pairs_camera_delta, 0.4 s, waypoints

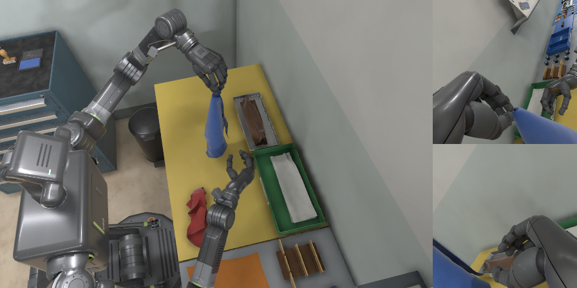R 70 41 982, -20 -74 64, 95 -31 -7, 23, tips 15 28 124, 21 65 125, 4 66 125, -12 67 122, -28 69 109. L -7 -169 863, 32 67 67, -68 -33 66, 0, tips 16 -44 122, 21 -57 125, 4 -54 124, -13 -52 122, -28 -53 109. Base. Camera 1037, -6 -51 -86

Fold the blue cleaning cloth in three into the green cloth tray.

R: position x=-1 y=-1 z=+1 rotation rx=+0.2 ry=-1.4 rz=-1.5 grip=-3 thumb thumb_x=+0 thumb_y=+2 thumb_z=+0 index index_x=+0 index_y=-2 index_z=+0 middle middle_x=+0 middle_y=-3 middle_z=+0 ring ring_x=+0 ring_y=-4 ring_z=+0 little little_x=+0 little_y=-3 little_z=+0 | L: position x=+0 y=+0 z=+0 thumb thumb_x=+0 thumb_y=-7 thumb_z=-2 index index_x=+0 index_y=+7 index_z=-2 middle middle_x=+0 middle_y=+1 middle_z=+0 ring ring_x=+0 ring_y=+0 ring_z=+0 little little_x=+0 little_y=+0 little_z=+0 | base forward=+0 left=+0 turn_left=+0.0
